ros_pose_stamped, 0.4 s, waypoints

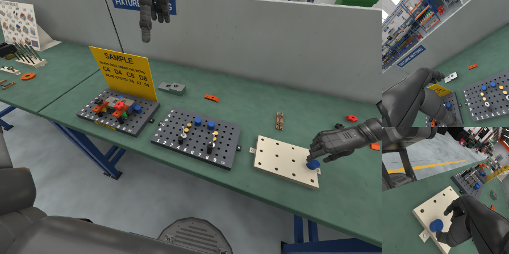R 401 -360 69, 0 1 -100, -18 98 1, 26, tips 15 19 125, 15 75 126, 6 43 74, -10 40 66, -22 39 59. L 428 164 429, 0 0 -100, -100 0 0, 96, tips 15 12 123, 21 -106 124, 4 -106 125, -13 -107 122, -28 -104 102. Base. Head 12 50. Camera 73 14 544, 62 13 -77, 20 -98 0
right_pose: {position: {x: 0.4012, y: -0.3597, z: 0.0692}, orientation: {x: -0.090, y: 0.996, z: 0.004, w: 0.001}}
right_gripper: {position: 0.0255}
right_thumb: {thumb_x: 0.0149, thumb_y: 0.0187, thumb_z: 0.1246}
right_index: {index_x: 0.0149, index_y: 0.0749, index_z: 0.1257}
right_middle: {middle_x: 0.0061, middle_y: 0.0435, middle_z: 0.0737}
right_ring: {ring_x: -0.0101, ring_y: 0.0400, ring_z: 0.0657}
right_little: {little_x: -0.0215, little_y: 0.0386, little_z: 0.0590}
left_pose: {position: {x: 0.4284, y: 0.1643, z: 0.4294}, orientation: {x: -0.707, y: 0.707, z: 0.002, w: 0.000}}
left_gripper: {position: 0.0960}
left_thumb: {thumb_x: 0.0151, thumb_y: 0.0120, thumb_z: 0.1231}
left_index: {index_x: 0.0211, index_y: -0.1057, index_z: 0.1242}
left_middle: {middle_x: 0.0040, middle_y: -0.1062, middle_z: 0.1253}
left_ring: {ring_x: -0.0125, ring_y: -0.1069, ring_z: 0.1215}
left_little: {little_x: -0.0281, little_y: -0.1044, little_z: 0.1022}
base: {forward: 0.0000, left: 0.0000, turn_left: 0.000}
head: {pan: 0.205, tilt: 0.870}

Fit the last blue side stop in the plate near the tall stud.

right_pose: {position: {x: 0.4009, y: -0.3639, z: 0.0404}, orientation: {x: -0.087, y: 0.996, z: 0.000, w: 0.001}}
right_gripper: {position: 0.0256}
right_thumb: {thumb_x: 0.0148, thumb_y: 0.0188, thumb_z: 0.1246}
right_index: {index_x: 0.0148, index_y: 0.0746, index_z: 0.1256}
right_middle: {middle_x: 0.0060, middle_y: 0.0436, middle_z: 0.0740}
right_ring: {ring_x: -0.0102, ring_y: 0.0403, ring_z: 0.0652}
right_little: {little_x: -0.0212, little_y: 0.0387, little_z: 0.0591}
left_pose: {position: {x: 0.4292, y: 0.1649, z: 0.4291}, orientation: {x: -0.707, y: 0.707, z: 0.002, w: 0.000}}
base: {forward: 0.0001, left: 0.0000, turn_left: -0.001}
head: {pan: 0.203, tilt: 0.869}
